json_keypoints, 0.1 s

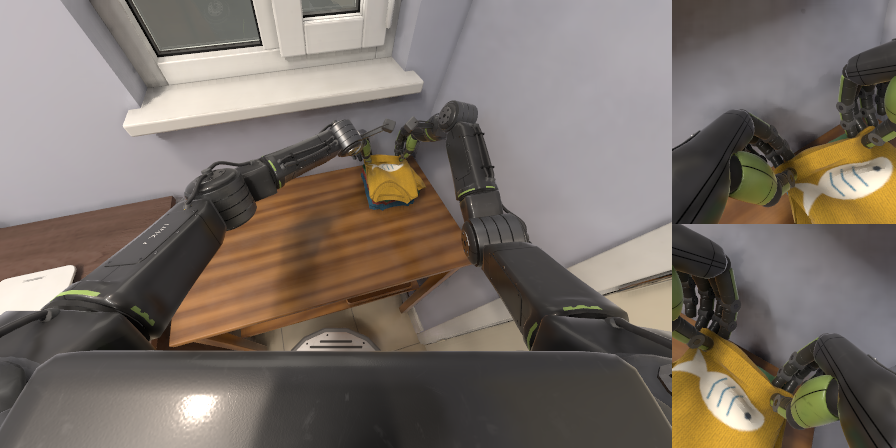R 674 -208 90, -4 15 -99, 96 27 0, 4, tips 16 39 124, 21 58 125, 4 59 125, -12 55 122, -28 57 109. L 662 -104 92, 9 -39 -91, -100 -5 -7, 4, tips 16 -40 122, 21 -60 124, 5 -59 125, -12 -56 121, -28 -58 109. Base. Head 0 57. Camera 94 -1 595, 54 0 -84, 0 -100 0
{"right": {"points": [678.0, -226.2, 208.1, 661.9, -211.7, 89.5, 685.4, -205.1, 89.6], "thumb": [15.8, 38.7, 123.6], "index": [21.2, 57.7, 125.4], "middle": [4.1, 58.6, 124.9], "ring": [-12.5, 54.7, 121.6], "little": [-27.8, 56.7, 109.2]}, "left": {"points": [651.6, -57.2, 201.3, 649.9, -105.2, 90.7, 674.1, -103.8, 92.4], "thumb": [16.1, -40.4, 122.3], "index": [21.1, -60.1, 124.3], "middle": [4.5, -59.4, 124.7], "ring": [-12.2, -56.0, 121.3], "little": [-27.7, -58.4, 109.4]}, "base": [0.0, 0.0, 0.000], "head": [0.001, 1.002]}

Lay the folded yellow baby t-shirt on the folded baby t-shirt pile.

{"right": {"points": [679.1, -226.8, 210.1, 655.8, -214.4, 91.4, 693.8, -203.7, 91.6], "thumb": [14.7, 28.0, 124.6], "index": [21.2, 64.9, 125.4], "middle": [4.1, 64.6, 125.4], "ring": [-12.5, 64.6, 121.6], "little": [-27.9, 64.9, 109.2]}, "left": {"points": [651.6, -57.1, 201.3, 652.1, -104.9, 90.8, 672.0, -103.8, 92.2], "thumb": [16.1, -48.4, 119.4], "index": [20.8, -55.5, 122.8], "middle": [4.7, -56.1, 123.4], "little": [-27.6, -58.8, 109.4]}, "base": [-0.2, 0.2, 0.000]}
